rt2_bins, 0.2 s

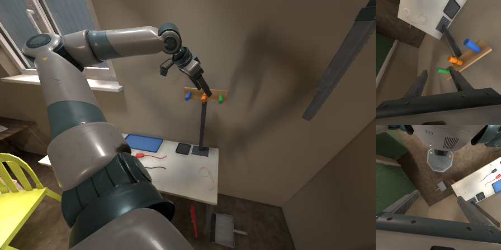R 362 17 1506, 0 0 -100, 0 100 0, 128. L 521 478 1385, 61 -6 -79, 18 98 7, 72. Camera 108 72 1603, 50 64 -59, 79 -62 0

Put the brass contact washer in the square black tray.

0 128 128 128 128 128 128 0 132 123 119 133 102 120 112
